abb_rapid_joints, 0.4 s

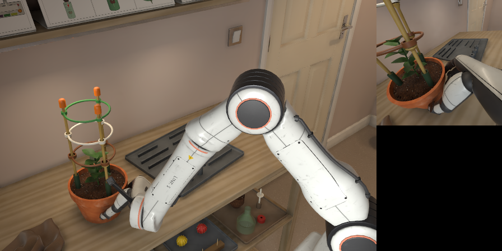R joints -31 35 116 92 -53 41, 697 189 58, 69 26 -68, 35 -94 0, 69, tips 18 5 176, 20 129 178, 9 61 100, -14 57 89, -30 57 80. Torso joints 526. Camera -91 653 887, 61 -60 -52, -70 -71 1
MoveAbsJ [-31.2,35.3,116.1,92.1,-53.3,41.5], vmax, fine, tool0;
g_MoveTo 69.0;
Set_thumb [17.8,4.5,176.4];
Set_index [20.2,128.7,177.8];
Set_middle [8.8,61.0,100.5];
Set_ring [-13.8,57.1,89.4];
Set_little [-29.9,56.7,80.4];
Set_torso [526.4];

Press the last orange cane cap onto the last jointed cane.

MoveAbsJ [-30.5,38.8,109.1,94.3,-52.2,36.7], vmax, fine, tool0;
g_MoveTo 54.3;
Set_thumb [22.8,16.5,177.4];
Set_index [22.2,116.7,178.8];
Set_middle [8.8,61.4,93.0];
Set_ring [-14.2,58.3,82.9];
Set_little [-29.7,58.4,75.2];
